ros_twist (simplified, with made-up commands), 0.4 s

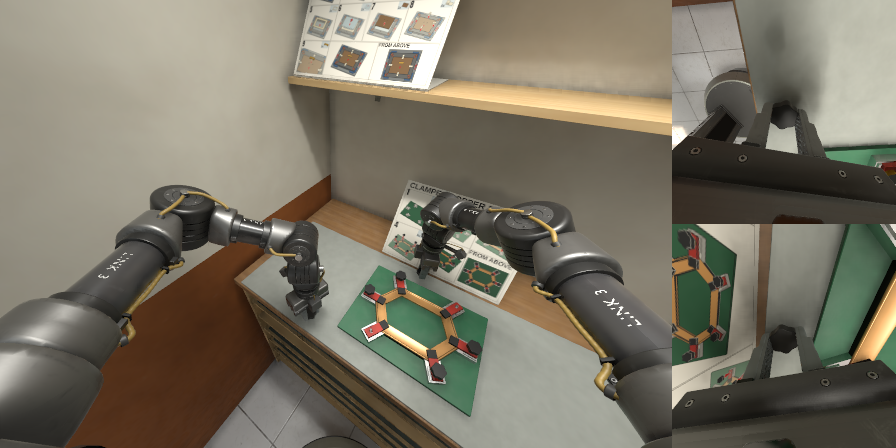R 661 -245 41, 0 -1 -100, -99 13 0, 30. L 470 120 42, 0 0 -100, 70 -72 0, 30. Base. Camera 135 9 689, 75 8 -65, 10 -99 0

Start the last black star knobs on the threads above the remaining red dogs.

right_twist: {linear: {x: -0.130, y: -0.079, z: 0.128}, angular: {x: 0.01, y: 0.00, z: 0.61}}
right_gripper: {position: 0.025}
left_twist: {linear: {x: -0.021, y: -0.105, z: 0.127}, angular: {x: 0.01, y: -0.01, z: 0.97}}
left_gripper: {position: 0.025}
cmd_vel: {linear: {x: 0.000, y: 0.000}, angular: {z: 0.000}}
